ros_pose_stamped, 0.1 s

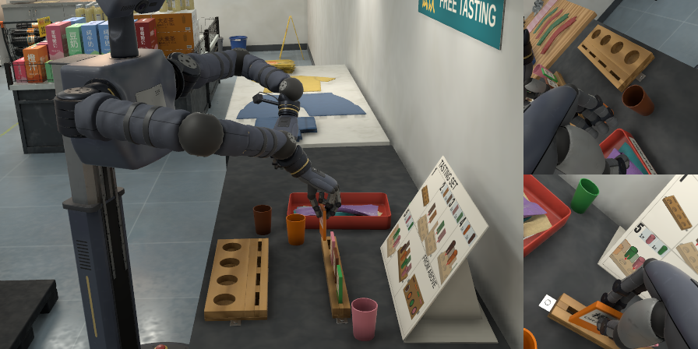R 556 88 119, 0 0 -100, 93 37 0, 3, tips 15 37 125, 24 53 126, 6 55 125, -10 42 56, -22 41 51. L 362 274 179, 0 0 -100, -14 99 0, 34, tips 15 -22 124, 21 -71 125, 4 -71 125, -12 -72 122, -28 -73 109. Base. Camera 1020 -1343 785, -38 86 -35, 92 39 -4
right_pose: {position: {x: 0.5559, y: 0.0885, z: 0.1193}, orientation: {x: 0.560, y: 0.829, z: 0.000, w: 0.001}}
right_gripper: {position: 0.0027}
right_thumb: {thumb_x: 0.0145, thumb_y: 0.0365, thumb_z: 0.1246}
right_index: {index_x: 0.0244, index_y: 0.0531, index_z: 0.1261}
right_middle: {middle_x: 0.0061, middle_y: 0.0553, middle_z: 0.1253}
right_ring: {ring_x: -0.0101, ring_y: 0.0423, ring_z: 0.0561}
right_little: {little_x: -0.0218, little_y: 0.0415, little_z: 0.0513}
left_pose: {position: {x: 0.3617, y: 0.2740, z: 0.1787}, orientation: {x: 0.069, y: -0.998, z: -0.001, w: 0.002}}
left_gripper: {position: 0.0336}
left_thumb: {thumb_x: 0.0150, thumb_y: -0.0223, thumb_z: 0.1243}
left_index: {index_x: 0.0206, index_y: -0.0708, index_z: 0.1253}
left_middle: {middle_x: 0.0041, middle_y: -0.0710, middle_z: 0.1252}
left_ring: {ring_x: -0.0122, ring_y: -0.0715, ring_z: 0.1219}
left_little: {little_x: -0.0279, little_y: -0.0735, little_z: 0.1093}
base: {forward: 0.0000, left: 0.0000, turn_left: 0.000}

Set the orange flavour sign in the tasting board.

right_pose: {position: {x: 0.5412, y: 0.0718, z: 0.1191}, orientation: {x: 0.560, y: 0.829, z: 0.000, w: 0.001}}
right_gripper: {position: 0.0000}
right_thumb: {thumb_x: 0.0173, thumb_y: 0.0558, thumb_z: 0.1174}
right_index: {index_x: 0.0209, index_y: 0.0408, index_z: 0.1211}
right_middle: {middle_x: 0.0056, middle_y: 0.0478, middle_z: 0.1217}
right_ring: {ring_x: -0.0106, ring_y: 0.0419, ring_z: 0.0564}
right_little: {little_x: -0.0211, little_y: 0.0406, little_z: 0.0521}
left_pose: {position: {x: 0.3618, y: 0.2739, z: 0.1788}, orientation: {x: 0.069, y: -0.998, z: -0.001, w: 0.002}}
left_gripper: {position: 0.0337}
left_thumb: {thumb_x: 0.0149, thumb_y: -0.0225, thumb_z: 0.1243}
left_index: {index_x: 0.0207, index_y: -0.0708, index_z: 0.1253}
left_ring: {ring_x: -0.0121, ring_y: -0.0710, ring_z: 0.1218}
left_little: {little_x: -0.0279, little_y: -0.0736, little_z: 0.1093}
